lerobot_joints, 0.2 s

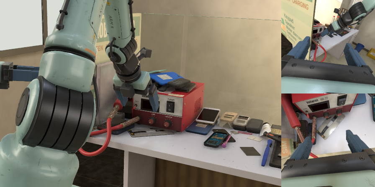R joints -50 30 -39 114 105 -10 83, 453 -79 879, 59 2 -81, 1 -100 -2, 94. L joints 37 8 2 144 87 75 15, 283 159 969, 61 -79 -7, -78 -62 8, 94. Torso joints 281. Camera -510 -533 1184, 88 41 -25, 43 -90 3
{"right_j1.pos": -49.7, "right_j2.pos": 29.6, "right_j3.pos": -38.7, "right_j4.pos": 114.4, "right_j5.pos": 105.5, "right_j6.pos": -10.1, "right_j7.pos": 83.4, "right_grip.pos": 100, "left_j1.pos": 36.8, "left_j2.pos": 7.8, "left_j3.pos": 1.5, "left_j4.pos": 143.8, "left_j5.pos": 86.6, "left_j6.pos": 75.1, "left_j7.pos": 15.0, "left_grip.pos": 100, "t1.pos": 281.2}

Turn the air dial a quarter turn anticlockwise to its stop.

{"right_j1.pos": -49.7, "right_j2.pos": 28.8, "right_j3.pos": -38.4, "right_j4.pos": 115.1, "right_j5.pos": 105.7, "right_j6.pos": -10.2, "right_j7.pos": 83.2, "right_grip.pos": 100, "left_j1.pos": 36.8, "left_j2.pos": 7.8, "left_j3.pos": 1.5, "left_j4.pos": 143.8, "left_j5.pos": 86.6, "left_j6.pos": 75.1, "left_j7.pos": 15.0, "left_grip.pos": 100, "t1.pos": 281.2}
